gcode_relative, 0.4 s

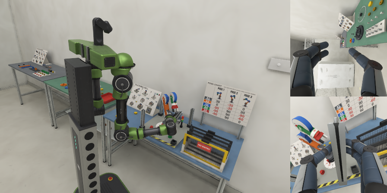R 555 -285 1107, 93 27 -25, 17 -92 -36, 22, tips 0 -19 144, 12 20 146, -12 20 146. L 181 661 1175, 22 97 -7, -2 -7 -100, 49, tips 0 34 146, 12 -33 146, -12 -32 146. Base. Camera -441 -1098 1842, 57 71 -41, 80 -60 6

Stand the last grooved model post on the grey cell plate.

T1 G91 G1 X6.4 Y4.5 Z-13.8 A-2.5 B-2.8 C0.1 S7.4
T2 G91 G1 X-0.1 Y-0.5 Z0.3 A0.0 B0.0 C0.0 S49.2
